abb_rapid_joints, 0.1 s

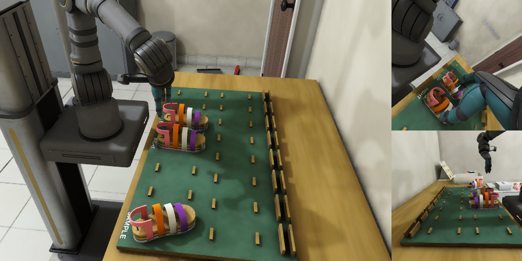R joints 62 -6 21 115 30 96 -134, 290 -91 188, 0 0 -100, 1 100 0, 60, tips 13 3 104, 18 76 105, 4 76 105. Torso joints 461. Base. Camera 448 -790 650, -8 79 -61, 99 10 1
MoveAbsJ [61.5,-6.4,21.2,115.0,29.6,96.3,-133.7], vmax, fine, tool0;
g_MoveTo 60.5;
Set_thumb [12.9,2.8,104.2];
Set_index [17.8,76.0,105.3];
Set_middle [3.8,75.8,105.3];
Set_torso [461.0];
Set_base [0.0,0.0,0.0];

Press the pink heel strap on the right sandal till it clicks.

Stop;
